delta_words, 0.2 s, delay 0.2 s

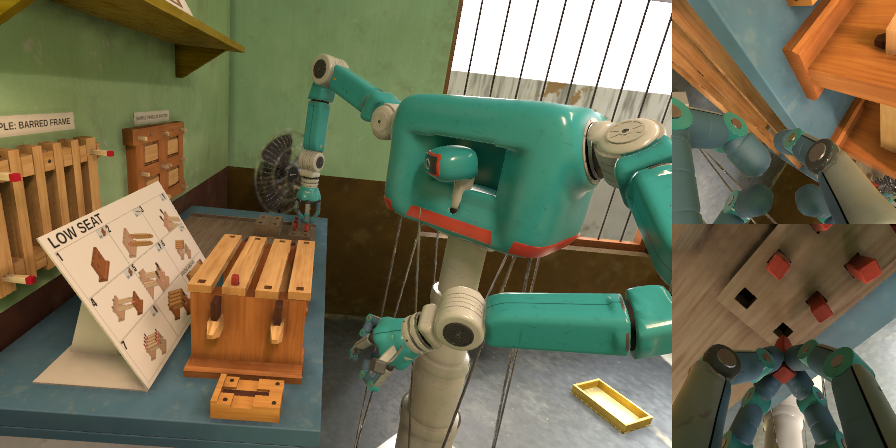R -63 421 1326, 0 100 1, 100 0 1, 6, tips 0 -9 122, 9 0 122, 0 10 122, -10 0 122. L 79 425 576, -61 68 40, -79 -52 -32, 6, tips 0 0 123, 19 0 91, 0 -19 91, -19 0 91. Base. Camera 505, 3 31 95, 99 -10 0

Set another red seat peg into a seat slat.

R left 17 up 44 near 44 tipaway 0 close 6t500516489i476500482m500476483r524500483 L right 0 close 1t500500500i499500501m500499500r501500501 B500500500
